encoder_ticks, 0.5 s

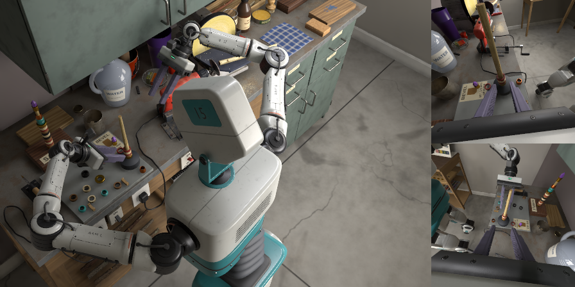R joints 118 58 -101 87 -42 79 125, 489 -195 256, 5 67 -74, 100 -8 0, 44. L joints 101 34 -106 85 -40 54 -63, 510 9 107, -6 -71 -71, -100 9 0, 37. Torso joints 347. Base. Camera -377 598 1436, 38 -50 -78, -78 -63 2
3390,2705,900,3040,1574,2947,3471,44,3193,2438,838,3010,1590,2657,1326,37,347,0,0,2048

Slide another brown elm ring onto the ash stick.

3390,2705,900,3039,1574,2947,3471,44,3160,2585,818,3138,1549,2636,1284,37,347,0,0,2048
